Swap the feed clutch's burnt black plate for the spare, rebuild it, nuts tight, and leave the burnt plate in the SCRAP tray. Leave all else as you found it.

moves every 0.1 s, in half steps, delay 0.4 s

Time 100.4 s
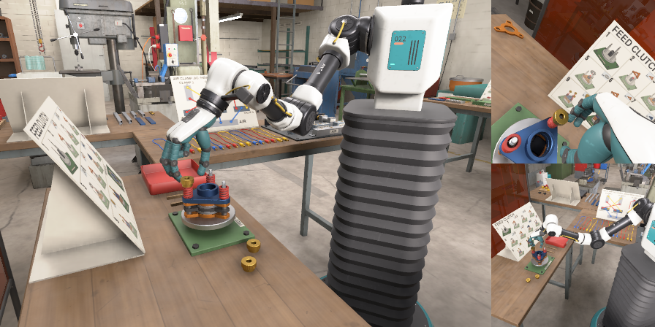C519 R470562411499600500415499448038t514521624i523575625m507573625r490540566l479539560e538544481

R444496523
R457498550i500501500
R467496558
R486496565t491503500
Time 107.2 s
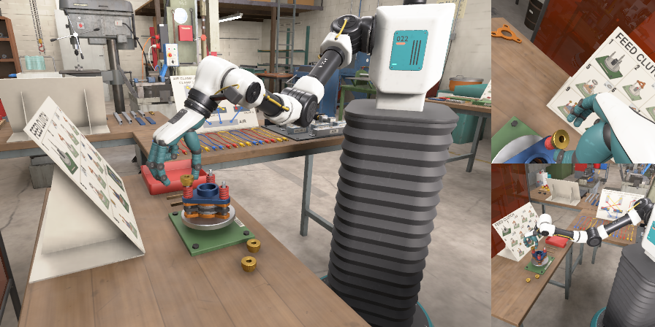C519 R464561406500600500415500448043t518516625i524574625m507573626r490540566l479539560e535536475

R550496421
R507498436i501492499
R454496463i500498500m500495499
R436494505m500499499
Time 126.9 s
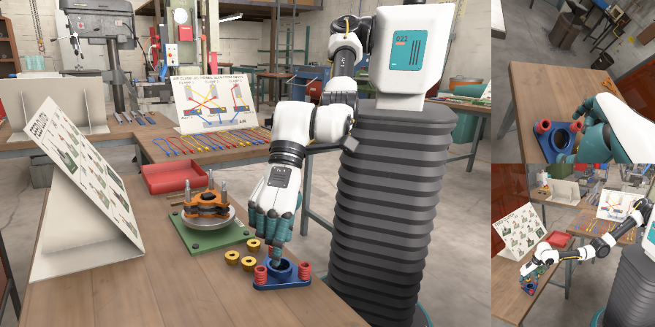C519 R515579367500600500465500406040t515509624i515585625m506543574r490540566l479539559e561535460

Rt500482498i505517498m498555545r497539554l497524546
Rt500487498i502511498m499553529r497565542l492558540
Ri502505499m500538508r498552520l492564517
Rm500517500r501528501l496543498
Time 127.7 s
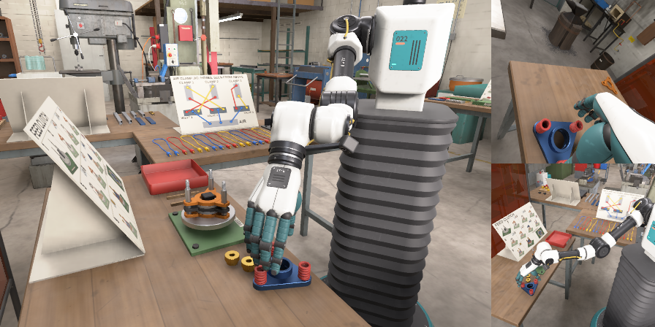C519 R515579367500600500465500406096t515488623i520606624m504601626r487597623l472595606e561535460

R470468538500534500500t500511501i500493500m500496500r500494499l500497502
R466466543500538500500t500508501i500501500m500501500r500499500l500501500
R469466542500540500500t500499499i500499500m500497500r500498500l500502499
R468466544502540501500t500497500m500497500
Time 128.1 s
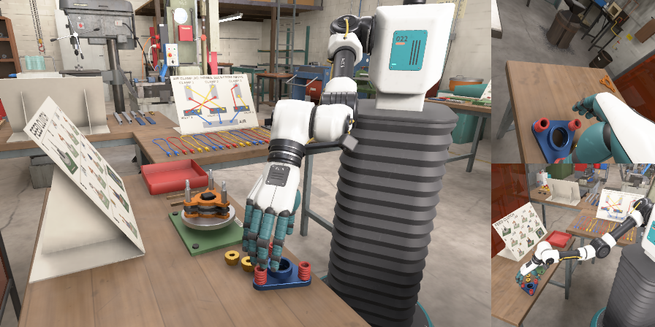C519 R514578369500600500461500408091t515492624i521597626m504599625r488598622l472596606e561536460

R467464541502538501500t500509501i499490500m500493500
R466464543500538500500t500501499i500500499m500498500
R467466541500538500500t500498499
R469466542502540501500t500495498
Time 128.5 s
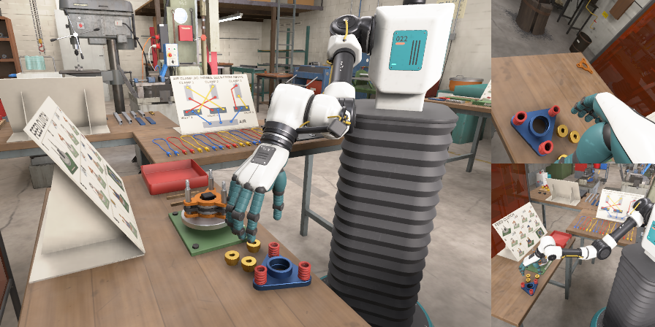C519 R507572377500600500437500422079t515500625i521593626m504595625r488593622l473594607e561540464

R469464542502540501500t500498500i500499500
R467464541500538500500t501512501i500493501m500497500
R466466543500538500500t500502500i500500501m500501500
R468468544502538501500t500506500i500497500m500498500
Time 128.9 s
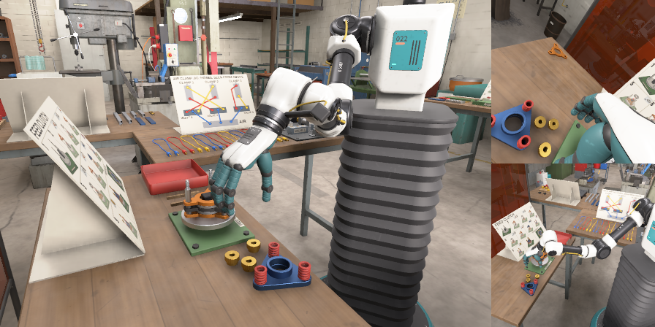C519 R500566386500600500419500442076t515500625i521591625m504591625r488592622l473594607e559541465

R468472544502540501500t500496499i500504500m500502500l500499501
R467478541502538501500t500497499
R467488541500538500500
R469498542500538500500l500501500
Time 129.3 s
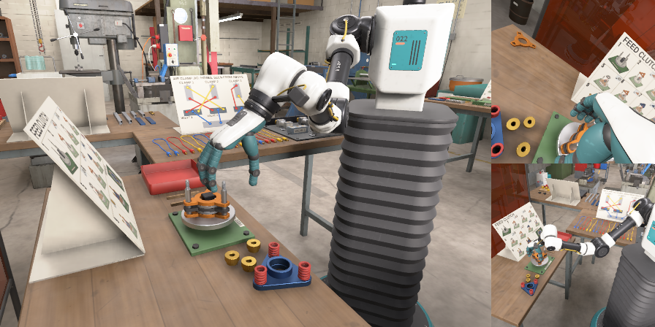C519 R493559394500600500406500467069t515506625i521589626m504591625r488592622l473594607e556540466

R469504542502538501500
R469504542502538501500
R475502531500530500500
R490500515
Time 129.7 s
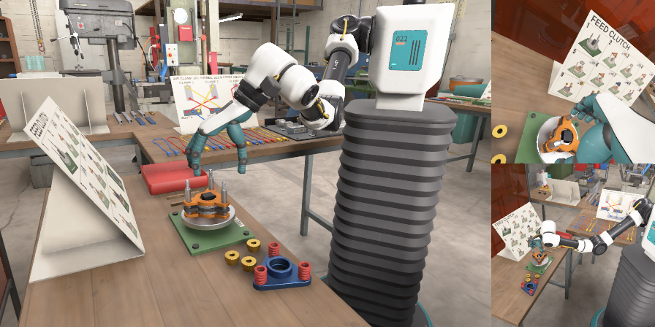C519 R485556403500600500400500494074t515502624i521591626m504592625r488592622l473593608e552538466

hold
hold
R504496501
hold
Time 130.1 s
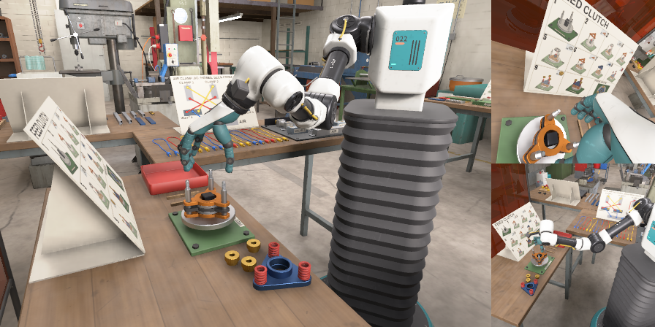C519 R479558410501600500402501517075t515502624i521591626m504592625r488592622l473593608e548537467

R504514501
R504540501
R504560501
R503564503
R504554501
R504540501
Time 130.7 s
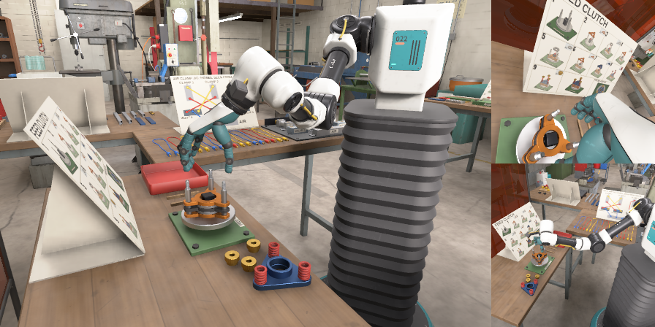C519 R479559410500600500402500517075t515502624i521591626m504592625r488592622l473593608e548537467

R502520501499500502500
hold
R504498501
R504496501
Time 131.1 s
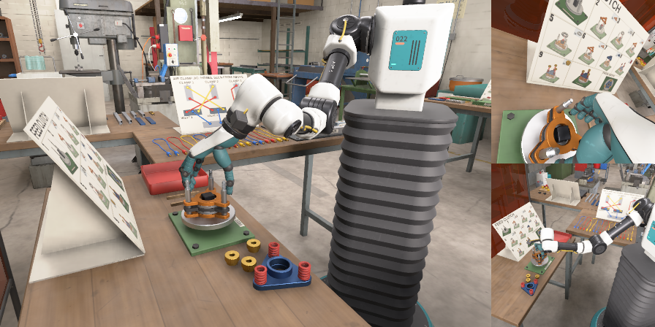C519 R479572410501600500401501517075t515502624i521591626m504592625r488592622l473593608e549541470

Rt500502500i500501500m500499500l500498501
Rt500512500i500490500m500488500r500489500l500488501
Rt500512500
Rt500512500m500488500r500489500l500490500
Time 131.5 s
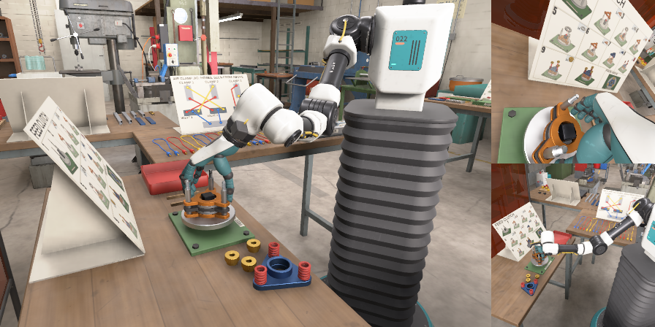C519 R479575410500600500401500517075t515502624i521591626m504592625r488592622l473593608e550542471

Rt500503500i500492500m500495500
Rt500502500i500499500m500499500r500496500
Rt501511499i500495499m500498499
Rt501521497i499491499m500496499
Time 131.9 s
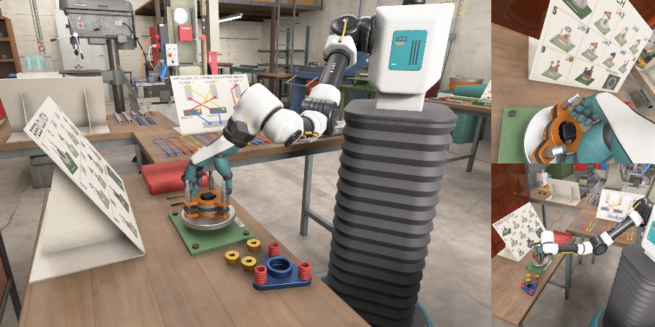C519 R479575410500600500401500517056t515512624i521583626m504581625r488583622l473581609e550542471

Rt502523497i499489499
Rt502523496i499486499m500492499r500497500l500498500
Rt502523496i500485498r500496500l500497500
Rm500491498
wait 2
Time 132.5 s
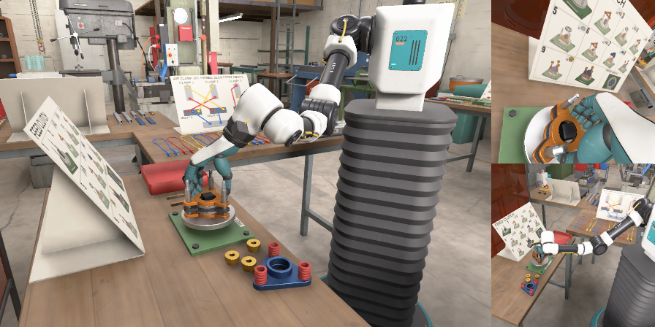C519 R480575410500600500401500517052t515515624i521583626m504579625r488578622l473579609e550542471

R502486501
R502470501
R502448501
R502432501
R500422504
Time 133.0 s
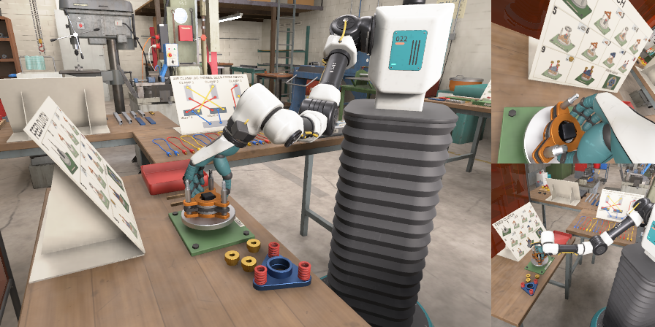C519 R479575410500600500402500517051t515515625i522582625m503578625r488574622l473577609e550542471

R496420509500496500500
R487438527500486500500
R473466554500472500500
R463490574500462500500
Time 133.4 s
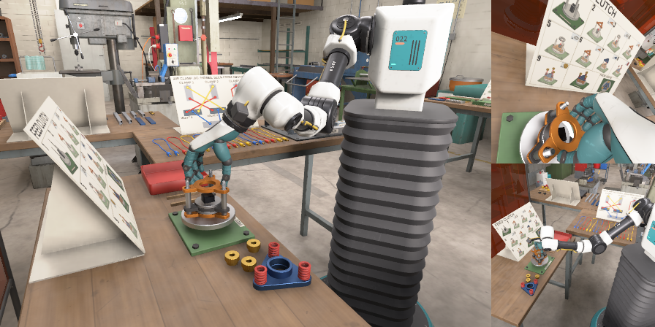C519 R479565410500600500401500517051t515514625i522582625m503578625r488574622l473577609e549540469

R457494578500460500500
R461510575500460500500
R461530573500460500500
R466556566500462500500
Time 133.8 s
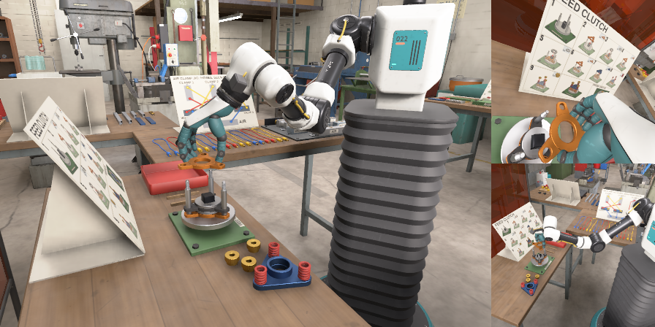C519 R475555417500600500400500504051t515514625i522582625m503578625r488574622l473576609e545541472

R468574561500468500500
R473588554500472500500
R477590549499474502500t501523495i498485498m501494499
R485582533499482502500
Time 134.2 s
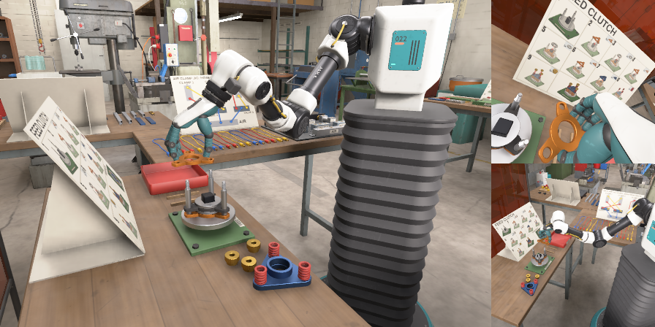C519 R466560433500600500403500475051t515514625i522582625m503578625r488574622l473576609e534548493

R494570517
R501550503
R504534500
R503516499
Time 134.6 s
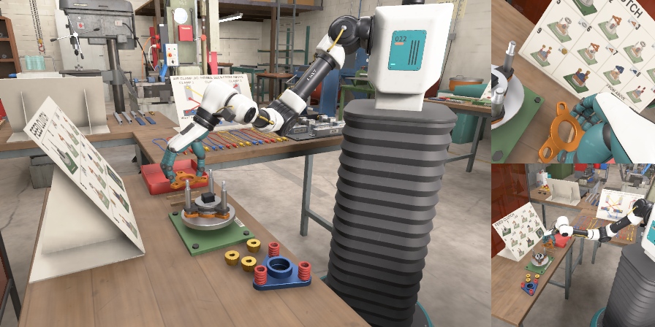C519 R460579443500600501410500456051t515515624i521582625m503578625r488574622l473576609e528552515

R502504501
hold
hold
Rt501516498i499489499m501495499
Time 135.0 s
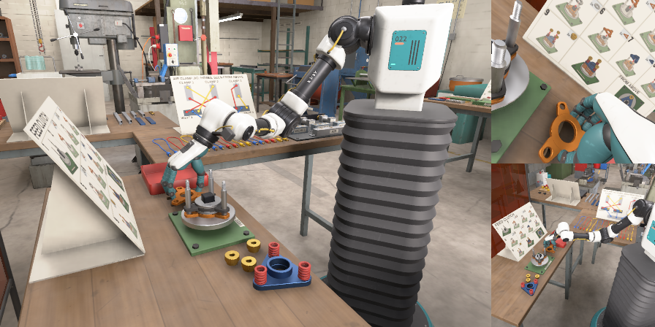C519 R460589444500600500411500455051t515515624i521583625m503578625r488574622l473576609e531554518

Rt500505500i500497500m500498500
Rt500499500i500501500m500501500r500501500l500501500
Rt500497500i500504500m500504500r500504500l500504500
Rt500494500i500505500m500506500r500507500l500507500
Rt500487500i500513500m500513500r500516500l500515499
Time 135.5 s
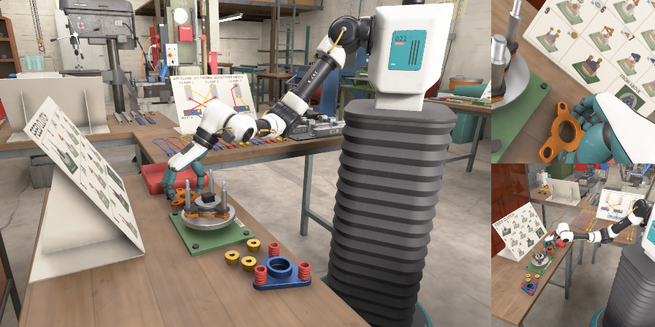C519 R460590444499600500411500455051t515515624i521583625m503578625r488574622l473576609e531554518

Rt500489500i500508500m500510500r500516500
Rt500494500i500502500r500511500
Rm501501500l500502499
Rt500501500
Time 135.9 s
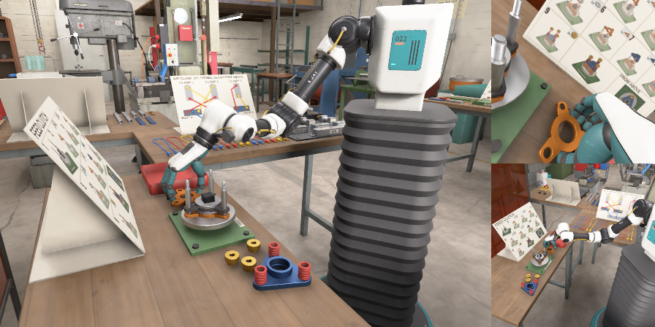C519 R460590444500600500411500455058t515511624i521586625m503582625r488577622l473580609e531554518

hold
hold
R502490501
R503466499
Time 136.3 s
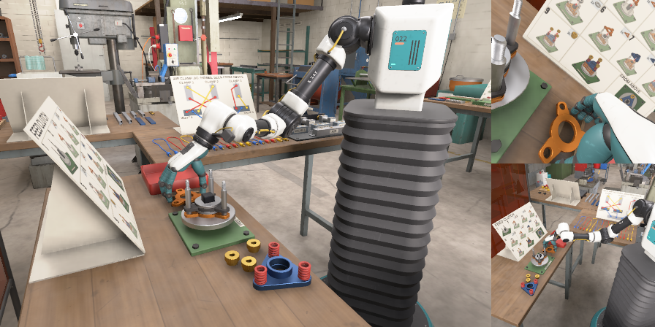C519 R460590444500600500411500455076t514501625i521592626m503591625r488592622l472592608e531554518

R507438494500504500500
R516420476500514500500
R527416457500524500500
R536414441500530500500
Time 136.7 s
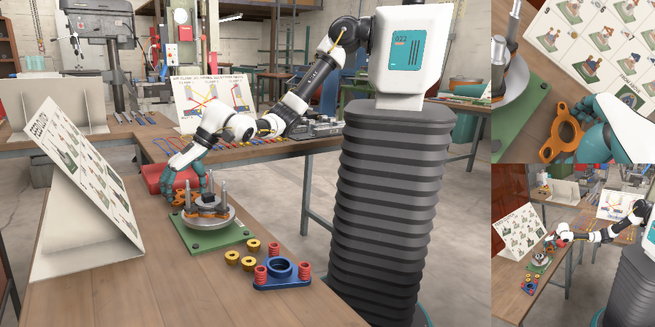C519 R460589444500600500411500455075t514502625i521592626m504591626r488592622l473590609e531554518

R540416434500534500500
R542420430500536500500
R543432433501538498500
R543450433501538498500
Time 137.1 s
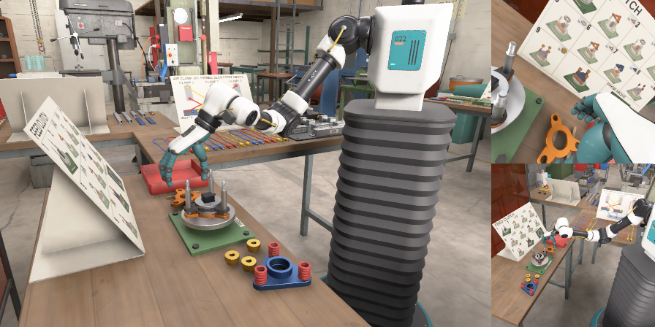C519 R462575440500600500407500463075t514502625i521592626m504591626r488592622l473590609e531553510

R543470433502538501500
R542490430502538501500
R540502436500534500500
R526502461499520502500
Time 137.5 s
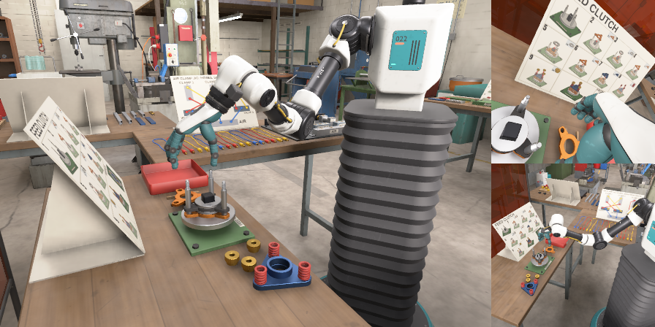C519 R470560426500600500401500488075t514502625i521592626m504591626r488592622l473590609e538548486

hold
hold
hold
R503498503500500500500
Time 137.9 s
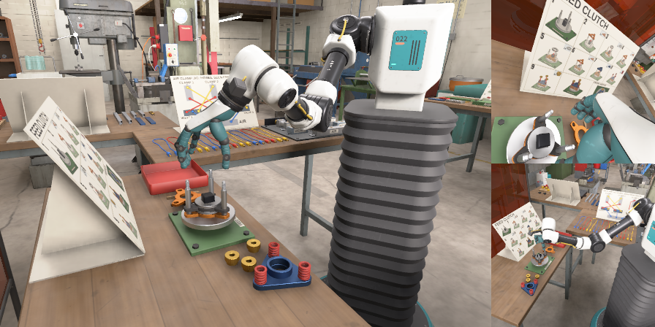C519 R478557412501600500401501514075t514502625i521592626m504591626r488592622l473590609e547538469

R504502501
R504520501
R502540501
R501552503
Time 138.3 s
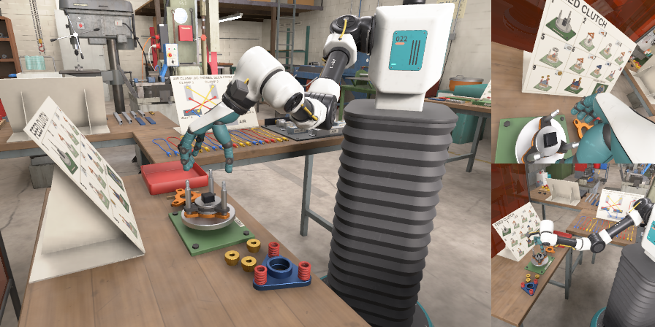C519 R479558410500600500402500518075t514502625i521592626m504591626r488592622l473590609e548537467

R501552503
R503550503
R503546503
R504536501
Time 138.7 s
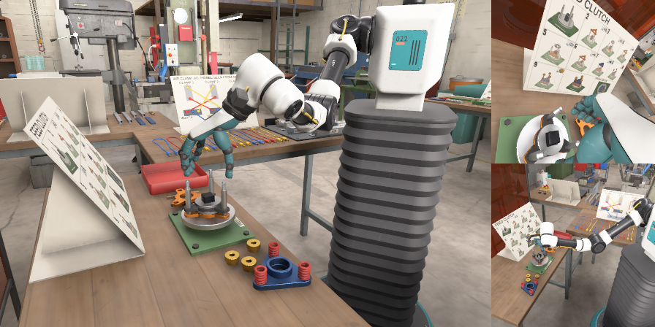C519 R479562410500600500402500518075t514502625i521592626m504591626r488592622l473590609e549539468

R502520501
hold
hold
R502496501
